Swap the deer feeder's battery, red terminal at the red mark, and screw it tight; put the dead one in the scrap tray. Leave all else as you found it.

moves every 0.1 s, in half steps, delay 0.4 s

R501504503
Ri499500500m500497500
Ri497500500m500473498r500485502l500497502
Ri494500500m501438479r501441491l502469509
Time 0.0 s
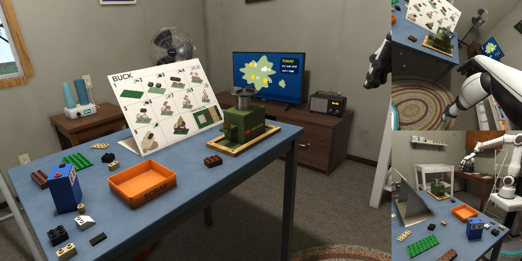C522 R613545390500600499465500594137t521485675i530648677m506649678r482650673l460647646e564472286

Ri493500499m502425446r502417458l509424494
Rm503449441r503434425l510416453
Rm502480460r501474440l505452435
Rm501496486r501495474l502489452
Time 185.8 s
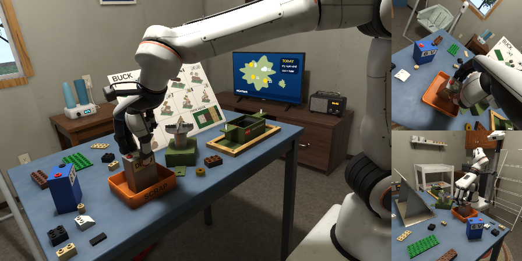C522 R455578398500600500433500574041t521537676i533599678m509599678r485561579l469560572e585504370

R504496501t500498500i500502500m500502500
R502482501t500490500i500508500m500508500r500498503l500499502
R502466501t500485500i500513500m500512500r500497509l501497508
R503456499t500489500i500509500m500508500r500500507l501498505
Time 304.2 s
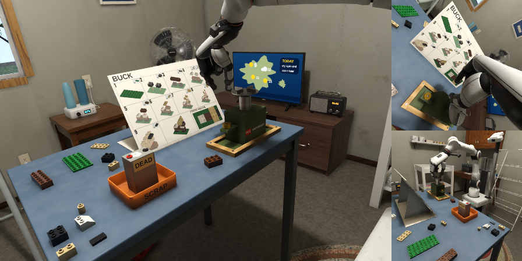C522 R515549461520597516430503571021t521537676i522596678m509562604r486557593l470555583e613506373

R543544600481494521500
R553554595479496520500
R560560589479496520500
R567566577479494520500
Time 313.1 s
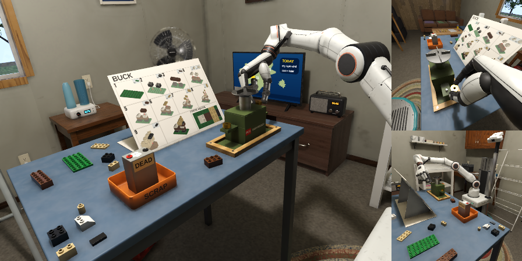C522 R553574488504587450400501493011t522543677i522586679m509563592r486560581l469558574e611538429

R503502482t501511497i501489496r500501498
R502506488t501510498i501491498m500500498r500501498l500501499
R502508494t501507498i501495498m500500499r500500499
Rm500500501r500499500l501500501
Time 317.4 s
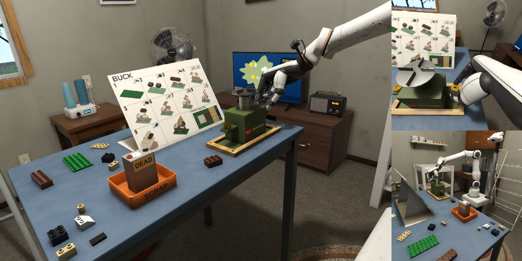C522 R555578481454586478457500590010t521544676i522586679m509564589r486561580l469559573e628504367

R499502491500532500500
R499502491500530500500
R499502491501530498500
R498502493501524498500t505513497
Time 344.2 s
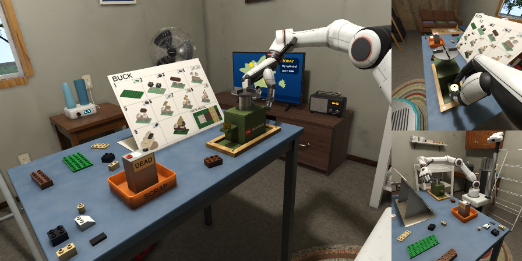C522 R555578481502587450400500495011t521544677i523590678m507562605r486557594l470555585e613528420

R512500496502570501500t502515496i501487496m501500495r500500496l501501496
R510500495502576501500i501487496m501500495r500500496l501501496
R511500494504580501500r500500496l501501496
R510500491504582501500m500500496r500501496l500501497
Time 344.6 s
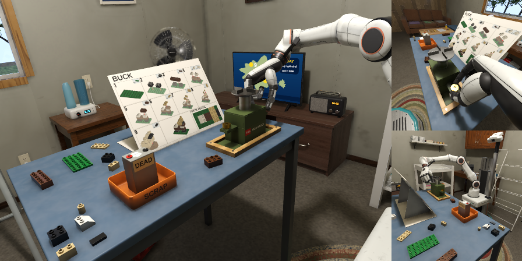C522 R555578481493586450401500515009t521545676i523588678m508562603r486557592l470556583e616522414

R510500491504584501500m500500496r500501496l500501497
R508500490503570499500
R505498491503554499500m500500496r499501496l500501497
R505500493503544499500
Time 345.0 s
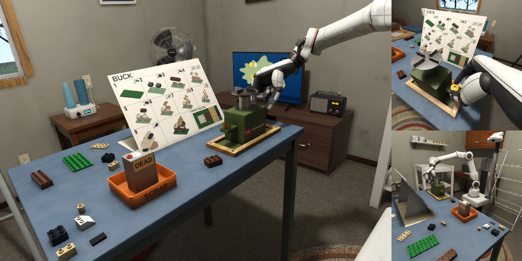C522 R555578481470586458420501559008t520545676i522588678m509562598r486557587l470557578e623509391

R504500495503540497500m500501496r499501497l500501498
R504500495501538496500
R504500495501538498500m500502498r500502499l500501499
R502500494502536501500
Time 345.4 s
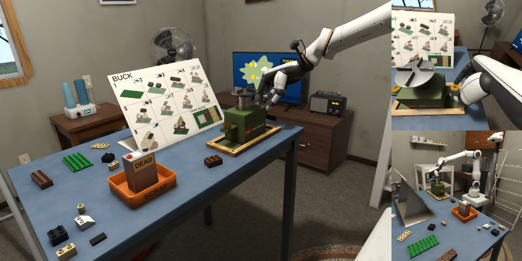C522 R556578480453586479459501591008t520546676i522588678m510562593r486558583l470558575e627504368

R502500494500534500500
R502500494500530500500
R500500494500530500500
R501500496500524500500
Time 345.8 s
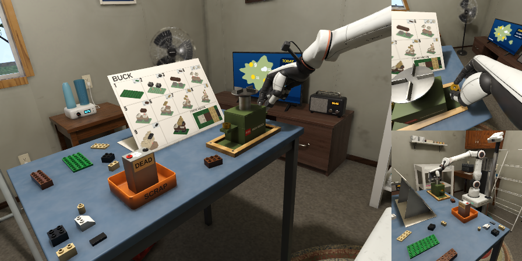C522 R556579480450586495491500600009t521546676i522588678m510564589r486560580l469560573e630504357

hold
hold
hold
R502500501498498499500t501507498i501493498
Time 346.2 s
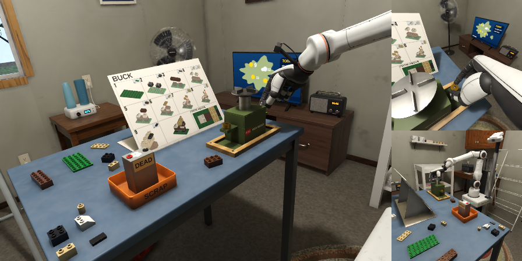C522 R556579480449586507514500599009t520546676i522588678m510564589r486560580l469560572e634504352

R504500501500494500500t500499500i500499500
R504500501501484498500i500501500
R503500503500474500500t500499500i500502500
R502502505500470500500t500499500i500502500
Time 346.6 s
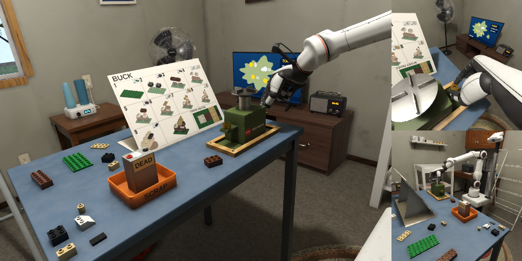C522 R556579480450586508516500599009t520546676i522588678m510564589r486560580l469560572e634505352

R502502505500468500500t500499500i500502500
R500502504500466500500
R499502504499462502500t500499500
R499502504499462502500
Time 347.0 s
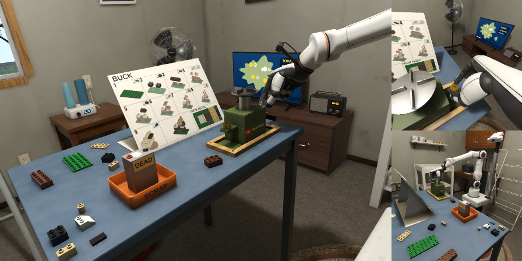C522 R556578480450587503505500600013t521543676i522590678m510564589r486560580l469560572e633504353

R500502506499462502500m500498504r500499502l501498503
R500502506499462502500t500499500i499501500m500499505r500499505l500498504
R498504506499454502500t501498500m499498511r500499504l501497508
R496502505499438502500m499500507r500498509l500499505
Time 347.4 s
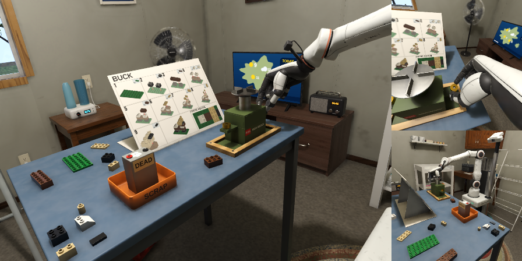C522 R556578480452587488476500597015t520542676i522592678m510564589r486560580l469560572e630504359

R493502508499424502500m500500504l500501504
R493504508500420500500m500500503r500499506l501500502
R492504505497420501500m500500503r500500503l501500502
R490502503497424501500m500500503r500500502
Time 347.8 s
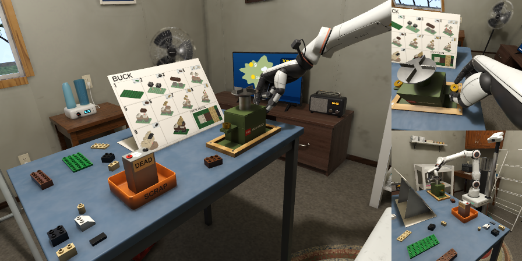C522 R556578481457587476451500587016t521541676i521593678m509562595r486559584l469557577e627504371

R490504503497424501500m500500503l500499502
R489502500497428501500m499500503
R490504498496440499500m499500503
R494502498496466499500l501499501
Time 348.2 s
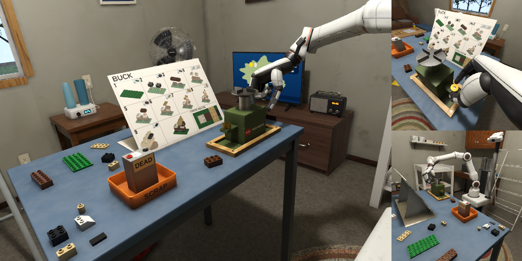C522 R555578481480587456409499541017t521540676i521594678m509562601r486557593l469557582e622511396

hold
hold
Ri501499500
hold
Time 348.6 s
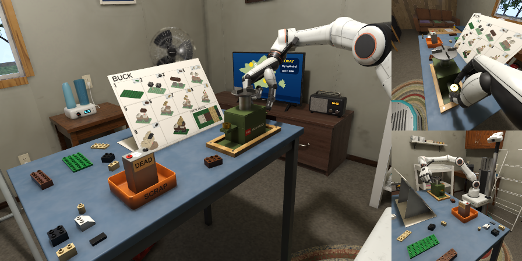C522 R554578482502587452400500495016t521540676i521594678m509561605r486557594l469556584e614526418

hold
Rt500503501i500495500
hold
R501502496500502500500t500504500i500495500
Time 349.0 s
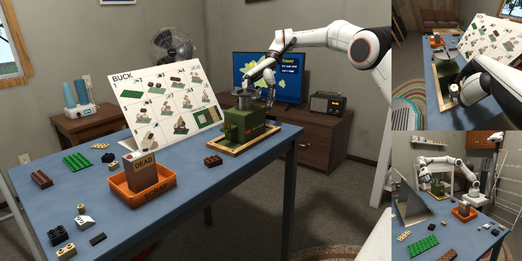C522 R555578482503587450400500493016t521540676i522593678m509561605r486557594l470555585e613528420

R501502496500504500500t500506500i500499500
R501502498500504500500t500503499i500497499
R501502498500506500500t501507498i501491497m500500498r500500498l500501498
R503502497500520500500t501513496i501486496m500499495r500500496l501500496
R508500497502540501500t501515496i501485496r500500496l501501496
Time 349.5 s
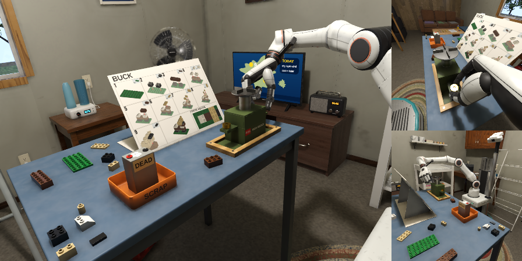C522 R554578482503587450400500493012t521542677i522590679m509561605r486557594l470555585e613528420

R510500495502558501500t502515496m500500495r500500496l501501496
R512500496502570501500i502486496m500500495r500500496l501501496
R512500496502576501500r500501496
R511500494502580501500m500500496r500501496l500501497
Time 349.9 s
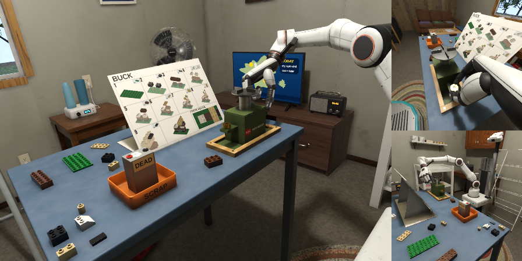C522 R554578482499586450400500501010t521544677i522588678m509561603r486557591l470556582e615526418

R512500492504584501500m500500496r499501496l500501497
R511500489504582500500m500500496r499501496l500501497
R508500490503570499500m500500496l500501497
R505500491503554499500m500501497r500502498l500501498
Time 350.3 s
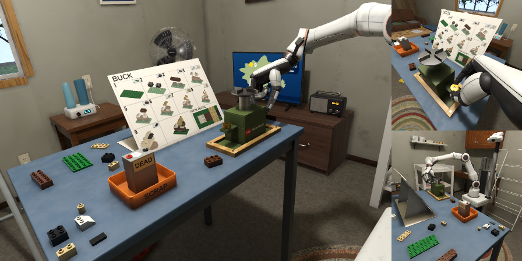C522 R555578481480586453409500540009t520545676i522587678m509561598r486557587l470557578e622512398

R505500493503544499500
R505500493503540499500t504514496m500502498r500502499
R503500493503538499500
R503500493501538498500r499502499
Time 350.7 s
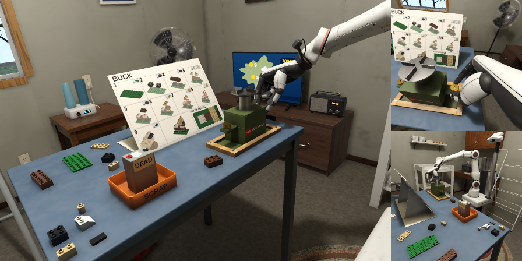C522 R556578481455586475451501587008t520545676i522587678m509561592r486558581l470558574e627505372

R502500494501536498500
R502500494501532498500
R502500494501530498500
R500502494500530500500
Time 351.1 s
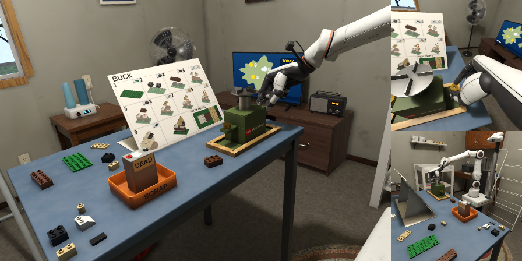C522 R556579480450586490481500598009t521545676i522587678m509564589r486560580l469559572e630504359

R501500496500524500500
R501500498498512499500
hold
hold
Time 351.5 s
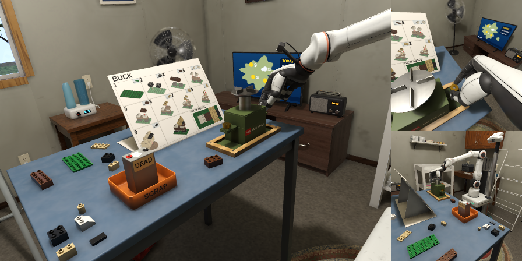C522 R556579480450586503506500600010t521545676i522587678m509564589r485561580l469559572e633504353

R502500501500500500500
hold
R503500499500498500500t502507498i501493498
R503500499500496500500t500501500i500501500
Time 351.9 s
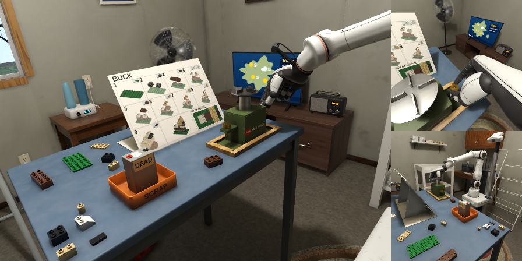C522 R556579480450586509517500599009t521545676i522587678m509564589r485561580l469559572e634505352

R502500501500488500500t500499500
R501502503500478500500t500499500i500501500
R503502503500472500500t500498500i500501500
R503502503500470500500t500498500i500502500
R500502504500468500500t500497500i499503500
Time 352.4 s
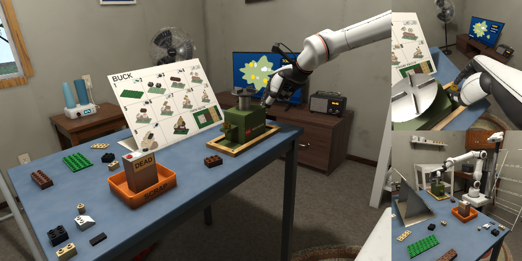C522 R556578480450586508515500599011t520544676i522588678m509564589r485561580l469559572e634505352

R500504506499464502500t500499500
R500502506499462502500m500500503r500500504l500499502
R500502504499462502500t501500500m500498510r500496508l501497508
R499502504500462500500m500499507r501498505l500498505
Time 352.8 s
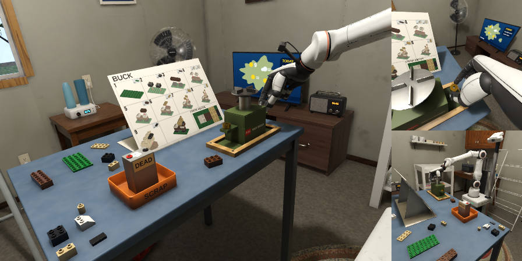C522 R556578480450587500499500600014t520542676i522590679m509564589r485561580l469559572e632504355

R499502504502460501500t501499500m500499510r501497506
R498502506499448502500m500500507r500498505l501498504
R495504507499432502500m499500507
R492506510498420499500r500500503l501499504
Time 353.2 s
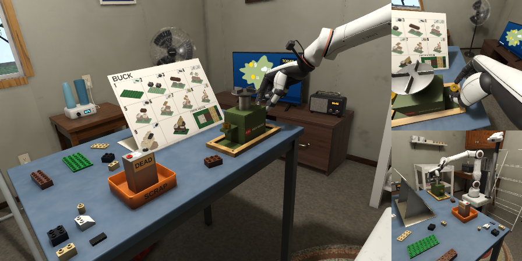C522 R556578481452587485470500595016t520541676i521594679m509563593r486560584l469557576e629504363

R493504508498418499500r500501502
R492504505497422501500r500501502l500501502
R491504501497424501500
R491504501498426499500
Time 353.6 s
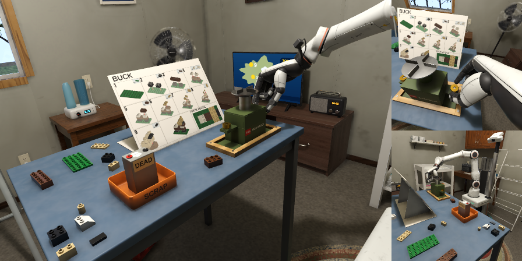C522 R556578481460587471441499581017t521540676i521594679m509561603r486556591l469555581e625506379

R492504499496430499500
R493504497496452499500i501499499l501500500
hold
R501502496496496499500
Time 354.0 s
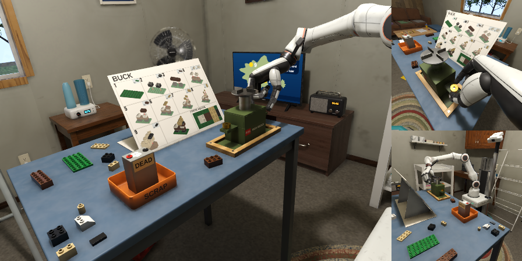C522 R555578482486587454404499528017t521540676i521594679m509561605r486557594l470555584e620516406

hold
Rm499500500
Ri500501500
Rt500504500i500497500
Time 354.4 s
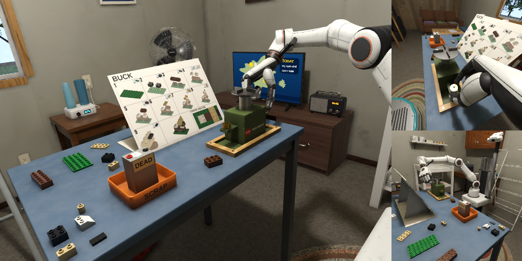C522 R554578482503587451400499493016t521540676i523593678m508562605r486557594l470555584e613528420

R501502498500502500500
Rt500504500
R501500496500502500500t500499500i500497500
R501500496500504500500i500497500
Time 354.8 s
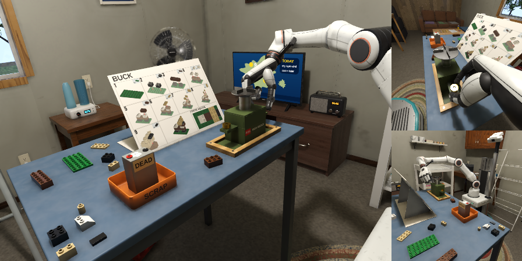C522 R554578482503587450400499493016t521540676i523593678m508562605r486557594l470555584e613528421

R501502496500506500500t500501500i499501500
R505502498500520500500t500507499i500495499m500500499r500500498l500500499
R507500498500540500500t501513497i501490497m501500495r500500496l500500496
R510500497502558501500t501515496i501487496r500500496l501500496
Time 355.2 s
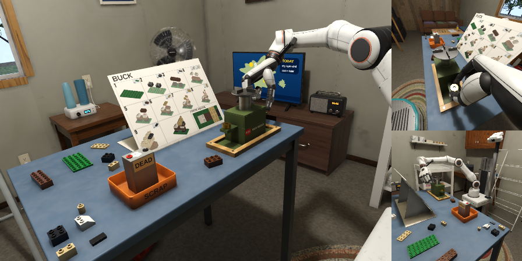C522 R554578482502587450400499494013t521542677i523590678m508562605r486557594l470555584e613528420

R510500495502572501500t502513496m501500495r500500496l501501496
R511500494502578501500t503514496i501487496m500500496r500500496l501501496
R512500492504580501500m500500496r500500496
R510498491504582501500m500500496r500501496l500501497
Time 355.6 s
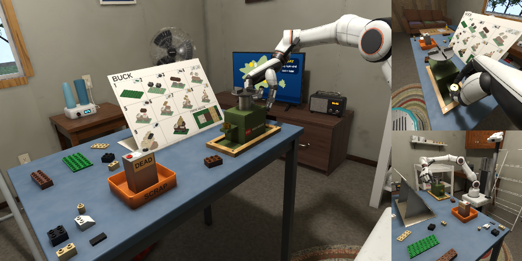C522 R555579482493586450401500515009t520545676i523588678m508562602r486557591l470556582e616523415

R508500490503582499500m500500496r499501496l500501497
R508500490503570499500m500500496r499501496l500501497
R505498491504554500500m500500496r499501497l500501497
R503500493503542499500
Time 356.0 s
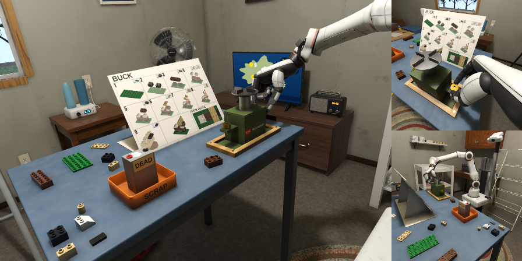C522 R555579481466586461425500566008t520545676i523588677m509562597r486557586l470557577e624509391

R503500493503538499500m500501497r500502498l500501499
R503500493503540499500
R502500494501538498500
R502500494501536498500m500501500r500502499
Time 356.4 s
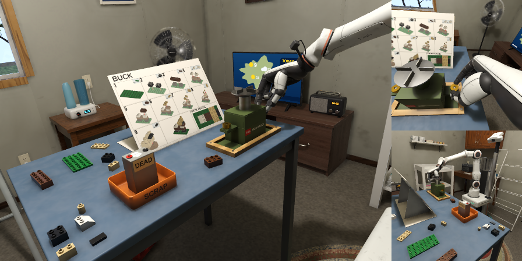C522 R556579481452586481463500593008t520545676i522588677m509562591r486558581l469558573e627504368

R502500494501532498500
R502500494501532498500
R502500494500532500500
R501500496500524500500
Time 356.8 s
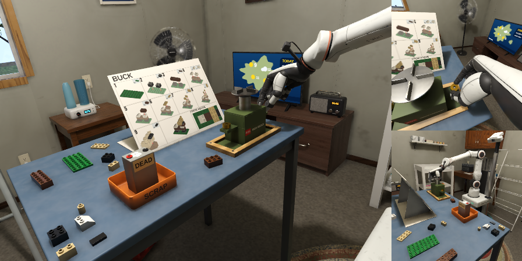C522 R556579480449586494488500599009t520546676i522588677m509563589r486560580l469559572e631504357

hold
hold
hold
R502500501500498500500t502507498i501494498
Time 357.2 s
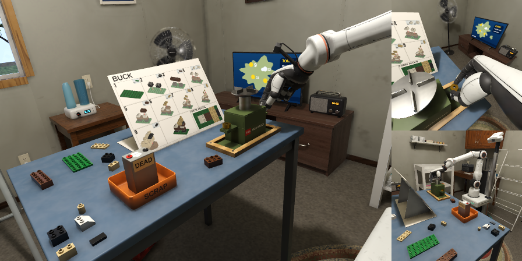C522 R556579480450586507514500599009t520546676i522588678m509564589r486561579l469559572e634504352

R501500503500494500500t500500501i500499500
R503500503500484500500t500499500i500501500
R503500503500474500500t500499500i500502500
R503502503500470500500t500499499i500502500
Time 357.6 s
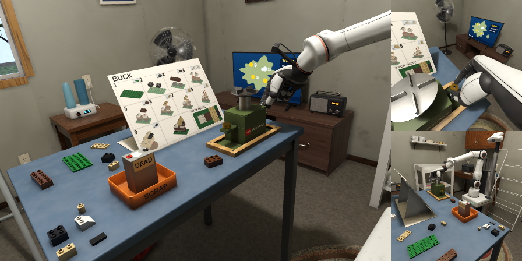C522 R556579480450586509517500599009t520546676i522588678m509564589r486561579l469559572e634505352

R500502504500468500500
R500504504499466502500
R500504504499464502500
R498502506499462502500m500499502r500499501l500499501
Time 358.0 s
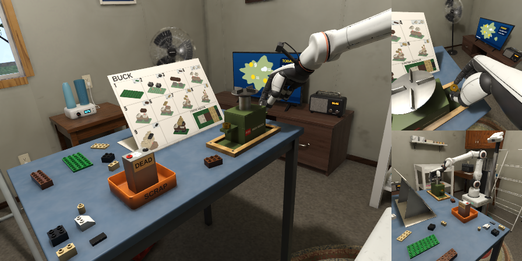C522 R556579480450587503505500600013t520543676i522590678m509564589r486561579l469559572e633504353

R498502506500462500500t501499500m500500503r500499502l500499502
R499502504500462500500t501498501i499501500m500501506r500500505l501496504
R499502504499456502500i499501500m500499505r500498505l501498507
R495502507499438502500i499501500m500496507r500495506l501499505
